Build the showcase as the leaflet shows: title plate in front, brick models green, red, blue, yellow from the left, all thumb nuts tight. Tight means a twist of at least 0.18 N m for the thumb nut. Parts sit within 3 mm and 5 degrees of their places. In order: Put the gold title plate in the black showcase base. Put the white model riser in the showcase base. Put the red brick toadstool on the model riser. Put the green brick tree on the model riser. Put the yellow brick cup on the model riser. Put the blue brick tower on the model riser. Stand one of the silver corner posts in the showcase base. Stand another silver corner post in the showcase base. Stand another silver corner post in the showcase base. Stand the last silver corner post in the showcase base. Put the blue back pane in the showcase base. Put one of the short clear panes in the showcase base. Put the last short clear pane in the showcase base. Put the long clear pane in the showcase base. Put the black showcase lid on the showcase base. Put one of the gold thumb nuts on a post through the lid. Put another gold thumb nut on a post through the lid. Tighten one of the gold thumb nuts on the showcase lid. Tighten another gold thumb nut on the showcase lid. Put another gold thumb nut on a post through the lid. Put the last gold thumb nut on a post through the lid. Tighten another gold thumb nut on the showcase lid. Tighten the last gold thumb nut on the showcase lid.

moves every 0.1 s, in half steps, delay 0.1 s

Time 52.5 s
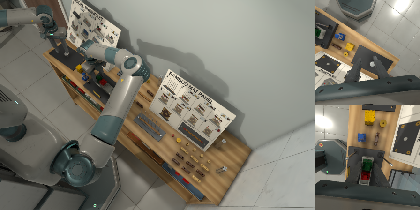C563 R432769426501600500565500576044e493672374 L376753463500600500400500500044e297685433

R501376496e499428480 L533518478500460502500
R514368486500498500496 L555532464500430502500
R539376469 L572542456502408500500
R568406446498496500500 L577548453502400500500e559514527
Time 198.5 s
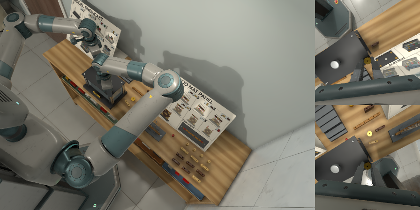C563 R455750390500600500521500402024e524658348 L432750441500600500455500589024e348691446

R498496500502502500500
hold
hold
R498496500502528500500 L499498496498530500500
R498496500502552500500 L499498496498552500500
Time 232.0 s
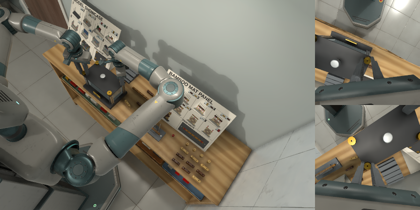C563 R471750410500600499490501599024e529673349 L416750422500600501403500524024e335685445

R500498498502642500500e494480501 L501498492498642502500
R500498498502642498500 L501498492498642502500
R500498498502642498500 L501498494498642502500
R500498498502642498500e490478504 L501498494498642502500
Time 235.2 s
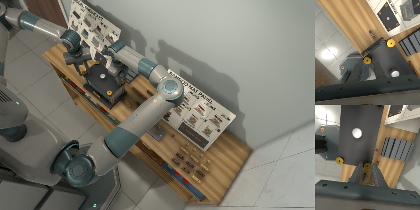C563 R471750410500600499550500586034e528671349 L416750422500600500589500546034e335676444

R500498498500358500500 L500498498500470502500
R500498498498358500500e503520504 L500498498500558500486e506502499
R500498498498358500500 L500498498500618500500
R500498498498366500500 L500498498500630500500
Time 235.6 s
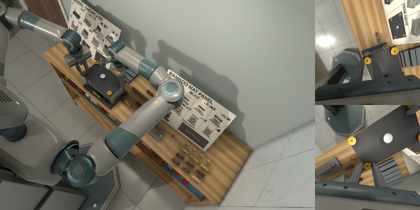C563 R471750410500600500468501595034e529674349 L416750422500600500583500555026e335675444

R499500496500406500500 L502498498500594500500
R499500496500452500500 L502498498500550500492
R500498498500484500500
hold
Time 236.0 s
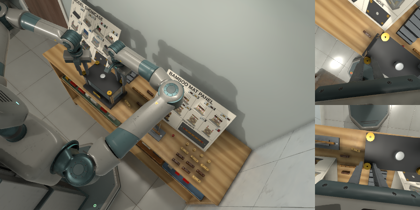C563 R470750410501600499425501566034e529676349 L416750422499600500600501507026e335677444

R502498498
hold
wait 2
R500498498500452500500e498502502 L502498498500546500500
R500498498500404500500 L502498498500594498500
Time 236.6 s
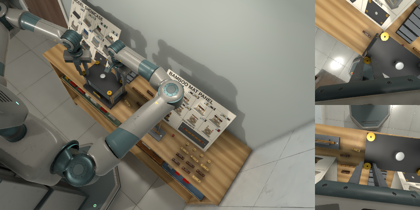C563 R471750410501600499424501566034e529677349 L416750422500600500600500506026e335677444

R500498498500370502500 L502498498500628498500e500514502
R502500498500362502500 L502498498500638498500
R502500498500360500500 L504498497500640498500
R502500498500362500500e501514504 L504498497500642498500e502510500
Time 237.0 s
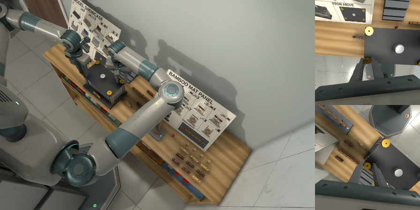C563 R471750410500600499400500506034e530678349 L416750422499600500583501445026e335679444

R500498498500426500500 L504498497500642498500
R502498498500518500485 L506498497498642498500
R501498496500594500500 L506498497498642498500
R501498496500630500500 L505498495498644500500e503516504
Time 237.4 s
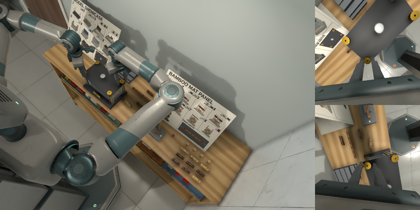C563 R470750410500600499409500459032e530680349 L416750422500600501513501401026e335680444

R499498496500640500500 L505498495498644498500
R499498496502642500500e496482501 L505498495498642498500
R499498496502642500494 L505498493498642498500e502508500
R499498496500642500500 L505498493498642500500
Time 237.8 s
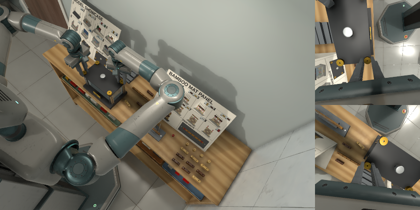C563 R471750410500600499407500537024e530677349 L416750422500600501434500425026e335683445

R499498496500642500500 L505498493498642500500
R499498496500642500500e494482503 L503498493498642500500
R497498496500642500500 L503498491498642500500
R498498498502642500500 L503496491498644500500
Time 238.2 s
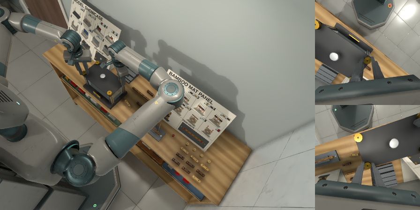C563 R471750410500600499467501594024e529675348 L416750422500600501400500501026e335684445

R498498498502642500500 L503496491498644500500e504510501
R498498498502642498500e492482503 L501496492498642500500e504508499
R498498498502642498500 L501496492498642500500e504510501
R498498498502642498500 L501496494498642500500e504512501
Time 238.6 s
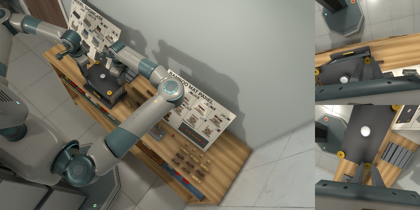C563 R471750409500600499550501587024e528671348 L417750422500600501435500576026e335686445

R498498500502642500500 L501496494498632500500
R500498500502642500500e490478502 L501496494498556500500
R500498500502642498500 L499496494500466500514
R500498500502642498500 L499496494500396500508e504492499
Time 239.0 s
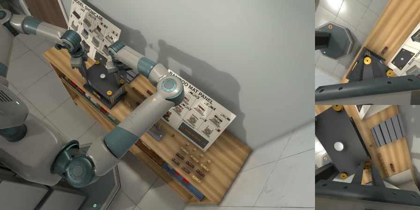C563 R471750409500600499598500519024e527667348 L417750422500600501502499600026e335687445

R500498500502642498500 L499498496500366500500
R500498500502642498500 L500500498500358500500
R500498500502642498500e486470502 L500500498500358500500e500492500
R502498500502642498500 L500498498500358500500
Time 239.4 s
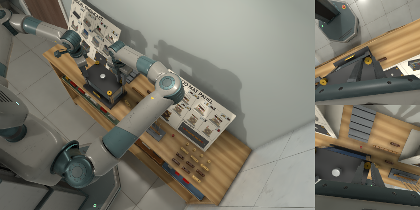C563 R470750409500600499579500439024e526663348 L417750421500600501437499578034e336686445

R502496500500642498500 L500498498500358500500
R502496500500644498500 L500498498500358500500e500492500
R502496498500644498500 L502498498500358500500
R502496498500600498500 L500498498502358500500
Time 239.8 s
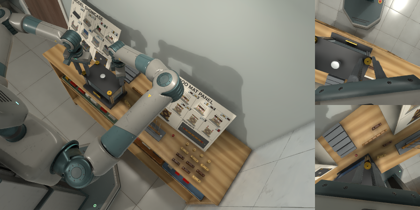C563 R470750410500600500505500400024e524657348 L416750422499600500400499504034e335685445

R502496498500510498500 L500498498502358500500e498488498
R502496498500426498514e503518504 L500498498502358500500
R502496498500376500510 L502496498500358498500
R502498498500360500500 L502496498500358500500
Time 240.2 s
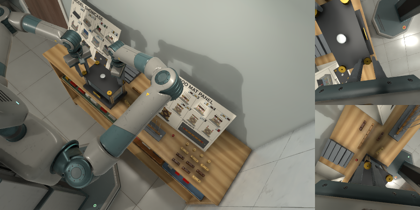C563 R470750410500600499483499402038e523656348 L416750422500600500432500427034e335682445

R499500496500358500500 L500500498500358500500
R500500498500358500500 L500498498502358500500
R500498498500358500500e509530505 L500498498502358500500e500488498
R500500498500358500500 L499498496502358500500
